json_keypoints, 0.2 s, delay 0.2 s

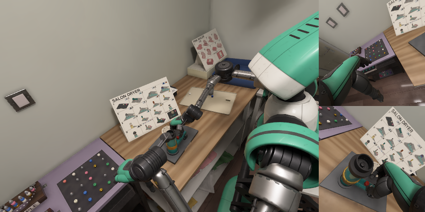R 507 38 93, 0 1 -100, 99 -14 0, 14, tips 15 27 124, 15 66 126, 7 45 66, -10 41 58, -22 40 52. L 445 429 278, 0 0 -100, -100 0 0, 96, tips 15 12 123, 21 -106 124, 4 -106 125, -13 -107 122, -28 -104 102. Base. Camera 164 602 799, 49 -64 -59, -84 -52 -15
{"right": {"points": [507.6, 37.1, 213.4, 490.7, 40.1, 93.5, 524.1, 35.5, 93.4], "thumb": [15.3, 27.0, 124.4], "index": [15.1, 66.2, 125.5], "middle": [6.7, 45.2, 65.8], "ring": [-9.6, 40.8, 58.3], "little": [-21.6, 39.8, 52.5]}, "left": {"points": [445.5, 429.1, 397.7, 387.4, 429.0, 277.8, 503.4, 429.0, 277.7], "thumb": [15.0, 12.0, 123.1], "index": [21.1, -105.7, 124.2], "middle": [4.0, -106.2, 125.3], "ring": [-12.6, -106.9, 121.5], "little": [-28.1, -104.4, 102.2]}, "base": [0.0, 0.0, 0.000]}

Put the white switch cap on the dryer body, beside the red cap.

{"right": {"points": [507.3, 37.9, 222.6, 489.8, 40.8, 102.6, 523.9, 36.1, 102.5], "thumb": [15.5, 26.1, 124.4], "index": [14.8, 66.9, 125.5], "middle": [6.7, 44.0, 71.9], "ring": [-9.7, 40.2, 64.3], "little": [-21.5, 39.6, 59.2]}, "left": {"points": [445.6, 429.0, 397.7, 387.5, 429.0, 277.7, 503.5, 428.9, 277.6]}, "base": [0.0, 0.1, 0.000]}
